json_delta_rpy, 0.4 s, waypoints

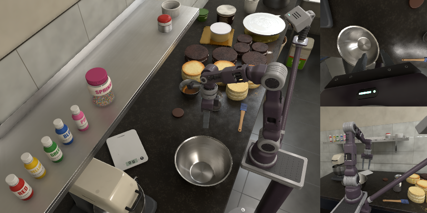R 381 4 1107, -6 17 -98, 26 -95 -18, 48. Camera 174 739 2071, 34 -57 -75, -89 -45 -6

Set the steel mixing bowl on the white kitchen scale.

{"arm": {"position": {"x": 11.2, "y": -8.2, "z": -84.7}, "rotation": {"roll": 4.1, "pitch": 0.2, "yaw": 6.4}}}
